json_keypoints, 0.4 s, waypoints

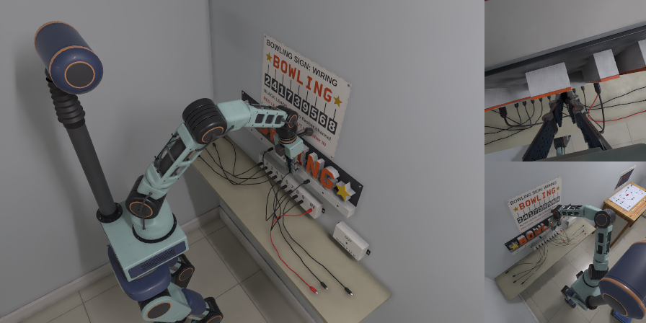R 577 -69 234, 25 0 -97, 1 -100 0, 12. Base. Camera -144 -784 1205, 41 60 -68, 83 -56 1
{"arm": {"points": [547.7, -69.3, 350.5, 577.3, -52.5, 234.3, 577.6, -84.9, 234.2]}, "base": [0.0, 0.0, 0.000]}

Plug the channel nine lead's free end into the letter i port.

{"arm": {"points": [556.9, -69.2, 350.0, 588.2, -58.8, 234.2, 588.4, -78.8, 234.2]}, "base": [0.1, 0.0, 0.000]}
